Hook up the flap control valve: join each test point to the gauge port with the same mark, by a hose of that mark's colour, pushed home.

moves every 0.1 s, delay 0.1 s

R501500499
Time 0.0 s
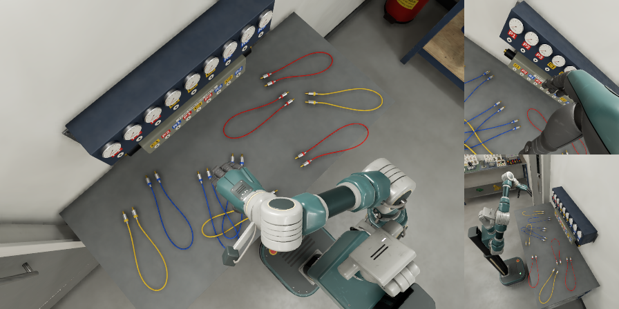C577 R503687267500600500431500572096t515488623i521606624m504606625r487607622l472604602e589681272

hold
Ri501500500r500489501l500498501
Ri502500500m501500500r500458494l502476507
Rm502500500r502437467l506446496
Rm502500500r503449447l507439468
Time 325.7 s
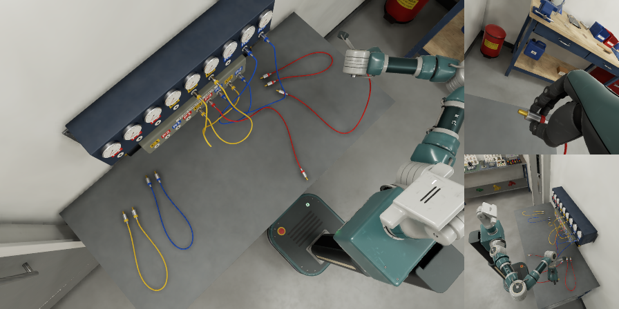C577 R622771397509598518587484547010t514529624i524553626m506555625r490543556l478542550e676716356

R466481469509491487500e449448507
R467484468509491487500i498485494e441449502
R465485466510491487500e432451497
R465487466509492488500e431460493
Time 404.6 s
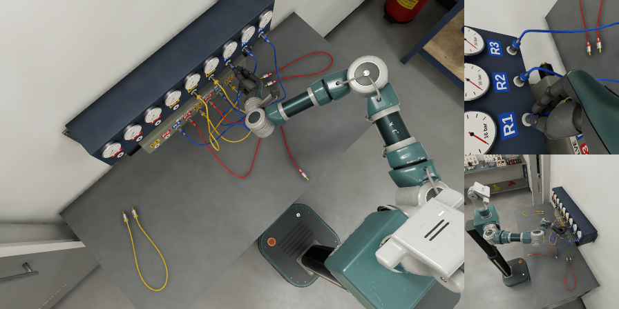C577 R507749378431501573556564552001t516537625i521554626m505552623r490540566l479539559e592696346

R487497514
R486497514t497504499m500505505
R486497514t497506499m500506505
R489495510t496506499
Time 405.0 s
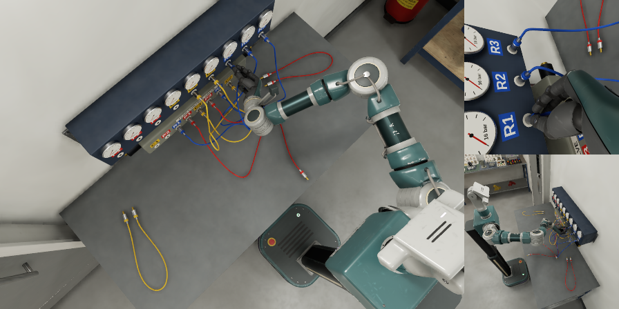C577 R507749379431502573557564552000t516538625i521555626m504552623r490540566l479539559e591697346

R493496506t496507498m501507505
R497497501t495507498m501506505
R500498498t495506497m501504504
R501499497
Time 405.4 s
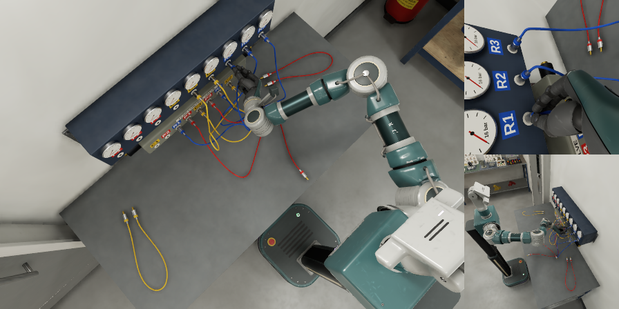C577 R507749378431501572556564552000t516540625i521555626m505555624r490540566l479539559e592696346

R501499498t497499499i500499500m499499501
R500499498i500498499
Rt498499500i500497499m498499501
Rt499501500i500499500m498499501
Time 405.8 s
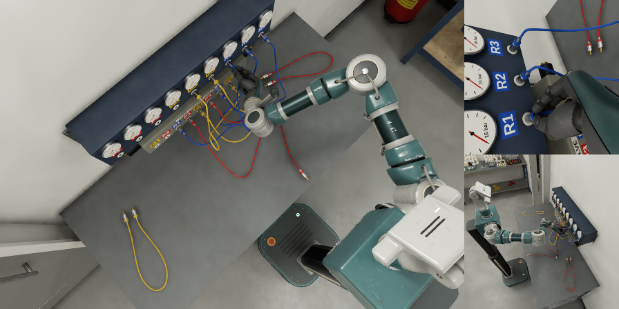C577 R507749378431501573556564552001t512538624i521554625m504554625r490540566l479539559e592696347

Rt500503500i500501500m498500500
Rt502504500m500502500
hold
Rt502501499m503501499
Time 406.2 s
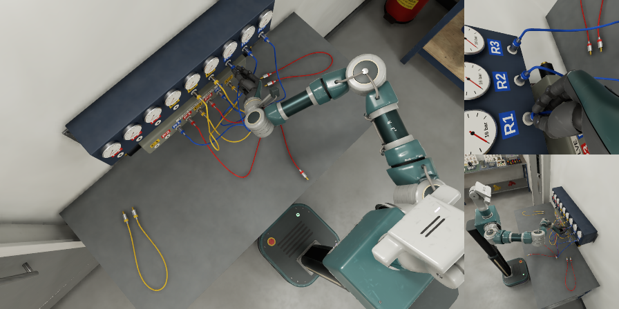C577 R507748378431501573556564552000t513539625i521554625m502554625r490540566l479539559e592696347

Rt502501499m503501499
Rt502500499m503500499
Rt502493500i502507500m502506500
Rt501485500i503514500m502513500
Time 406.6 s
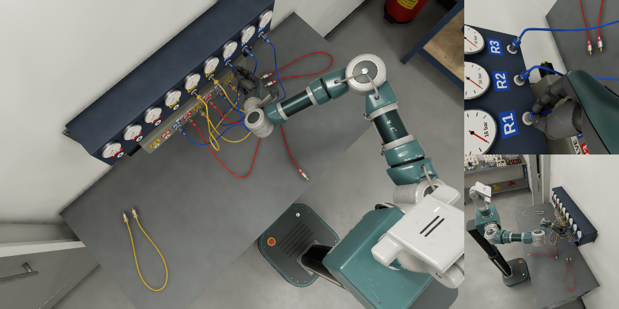C577 R507749378431501573556564552001t515539624i521555625m506556625r490540566l479539559e592696347

Ri503513500m501514500
Rt500493500i501506500m500507500
Rt500499500m499500500
hold
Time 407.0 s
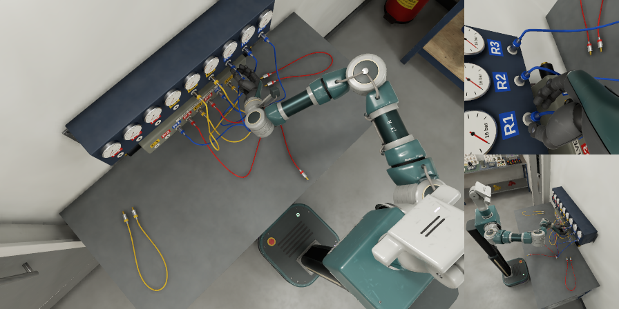C577 R507748378431501573556564552027t515526624i524567625m507569625r490540566l479539559e592696347

R502498497r500499500
R507496494
R516490488e511490503
R524483480
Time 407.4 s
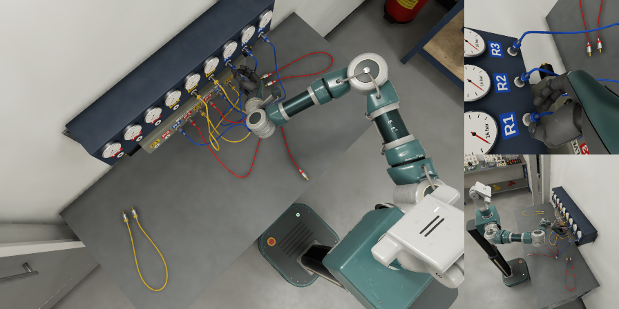C577 R509748377431501573556564552025t515527624i524567625m506567625r490540566l479539559e593696347

R527476474r500501500
R525473471
R519472473
R513475477
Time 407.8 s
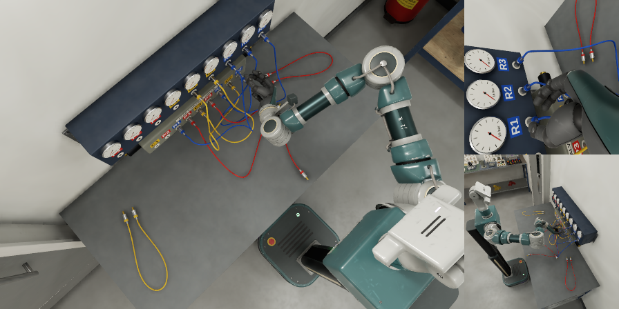C577 R519738367431501572556564552025t515527624i524567625m506567625r490540566l479539559e600690348

R507484485
R503492492
hold
hold
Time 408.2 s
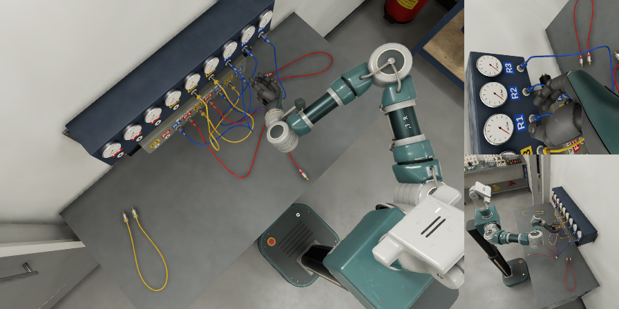C577 R522733362431501573556564552025t515527624i524567625m506567625r490540566l479539559e602686348

hold
hold
hold
R499500498
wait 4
B497495500
B491486500
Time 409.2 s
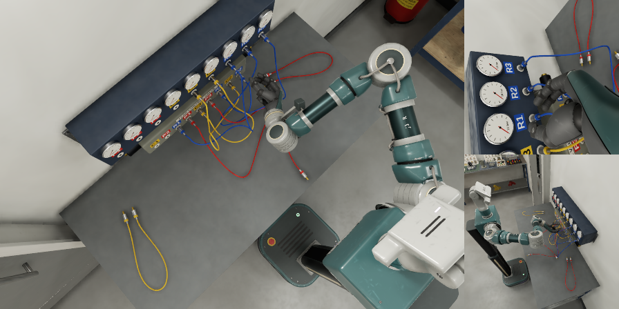C577 R521733362431501573556564552025t515527624i524567625m506567625r490540566l479539559e602686348

B485475500
B479466500
B475459500
B471453500
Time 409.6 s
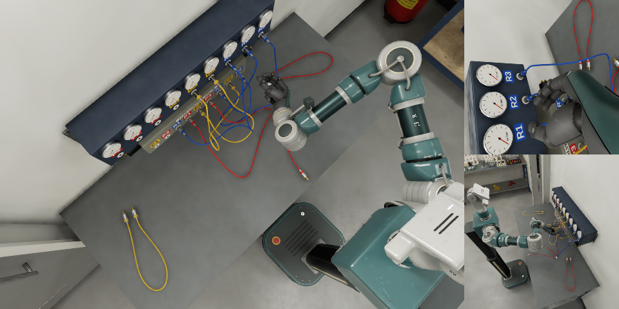C577 R530733364431501573556564552025t515527624i524567625m506567625r490540566l479539559e612686351

B469450500
R499500498 B469448500
B469449500
B471452500
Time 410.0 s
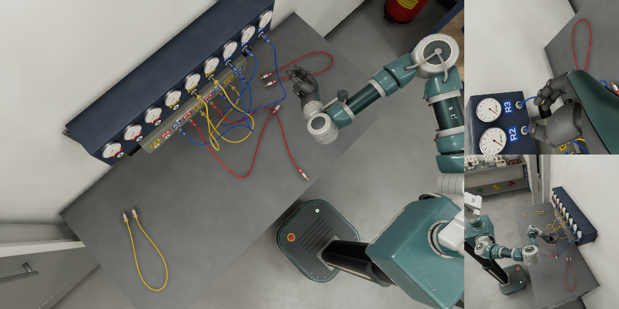C577 R554733369431500573556564552025t515527624i524567625m506567625r490540566l479539559e634686355

B473457500
B477463499
B482471499
B488480500
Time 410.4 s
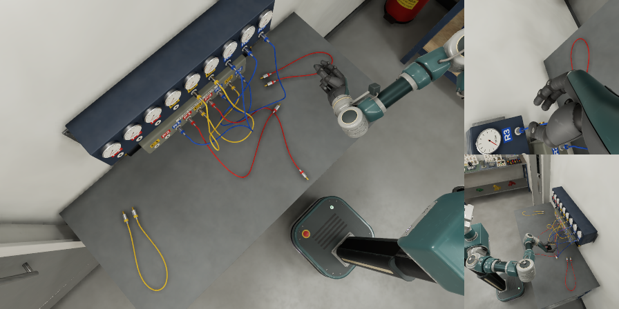C577 R574733374431500573556564552025t515527624i524567625m506567625r490540566l479539559e654686360

B494490501
hold
hold
hold
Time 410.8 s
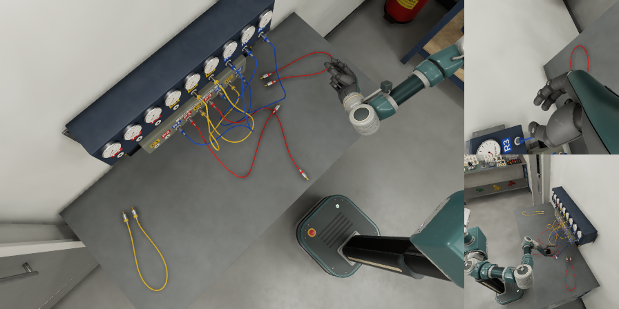C577 R580733375431501573556564552025t515527624i524567625m506567625r490540566l479539559e660687361

hold
hold
hold
hold
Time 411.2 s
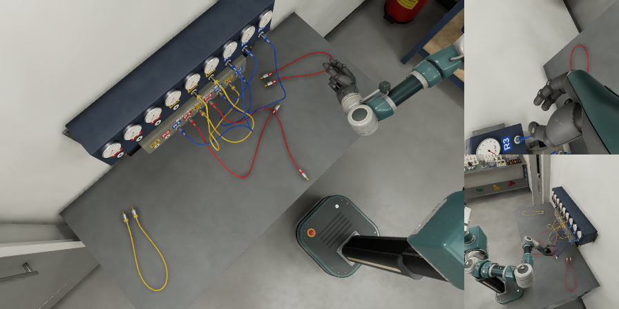C577 R580733375431501573556564552025t515527624i524567625m506567625r490540566l479539559e660686361

hold
hold
R500501498
R501506498e501507500
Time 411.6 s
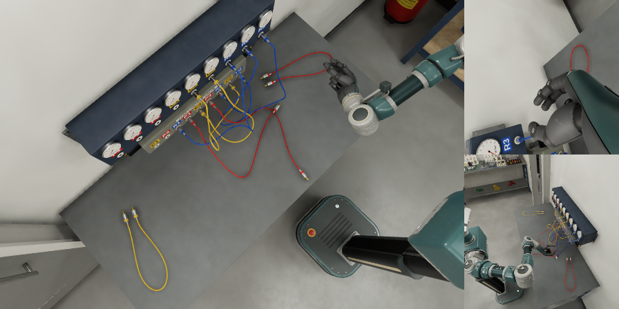C577 R580733375431501573556564552025t515527624i524567625m506567625r490540566l479539559e660686361

R501512499e501513500
R500518499e501520500
R500522499e501524500
R500528498e500528501
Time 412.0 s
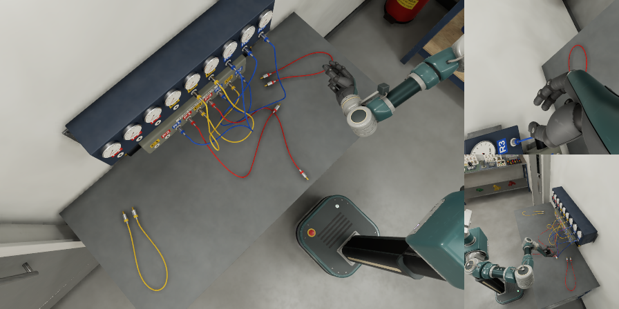C577 R580737375431501573556564552025t515527624i524567625m506567625r490540566l479539559e661691361

R500526498e500525501
R500523498e499522500
R500519498e500520500
R500518498e501519500
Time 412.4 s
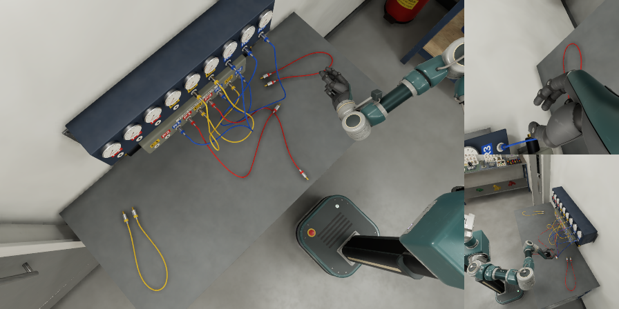C577 R580748375431501573556564552025t515527624i524567625m506567625r490540566l479539559e660701361

R500519498e501521500
R500522498e501523500
R500523498e501525500
R500524499e501525500
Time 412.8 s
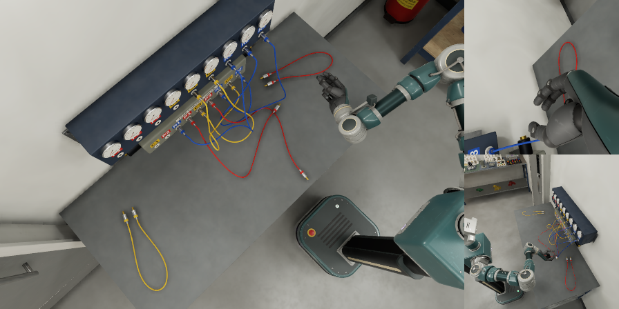C577 R580756375431501573556564552025t515527624i524567625m506567625r490540566l479539559e660709361

R500523498e501525500
R500523498e501525500
R500524498e501526500
R500525499e501526500
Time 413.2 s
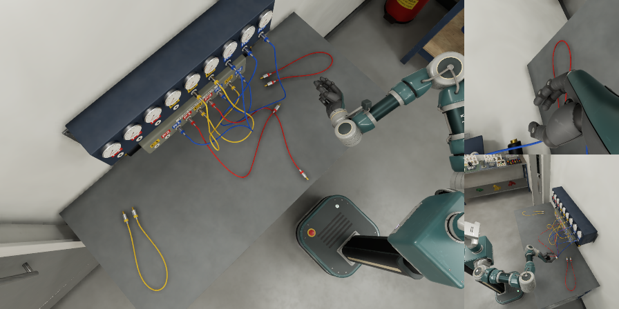C577 R580766375431501573556564552025t515527624i524567625m506567625r490540566l479539559e660719361

R500524499e501525500
R500522499e501524500
R500518498e502522500
R500513498e502517500
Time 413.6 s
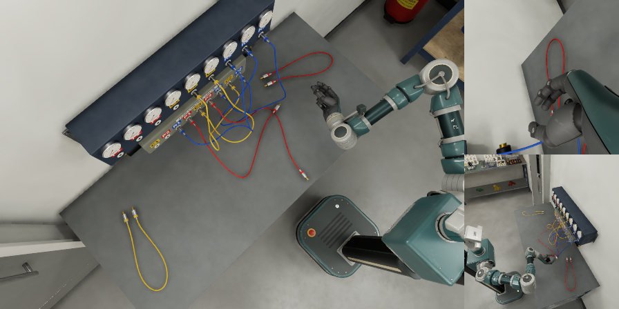C577 R580776375431501573556564552025t515527624i524567625m506567625r490540566l479539559e660729361

R500507498
hold
hold
hold
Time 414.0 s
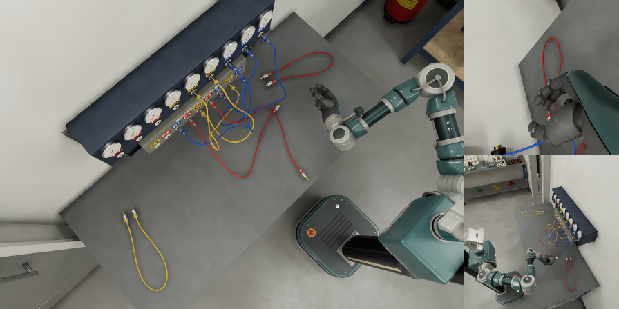C577 R580779375431500573556564552025t515527624i524567625m506567625r490540566l479539559e661733361

hold
R501503501499495496500
R501507505497490492500
R502509509495484486500
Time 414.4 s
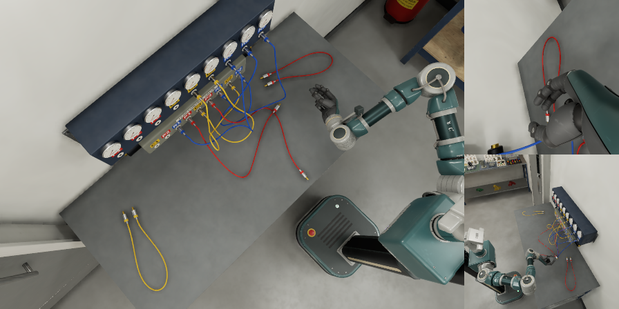C577 R580781375428504570556563554025t515527624i524567625m506567625r490540566l479539559e661733361

R501510510494480483500
R500509510495477481500
R498508509496476480500
R497506509497477480500e523485497
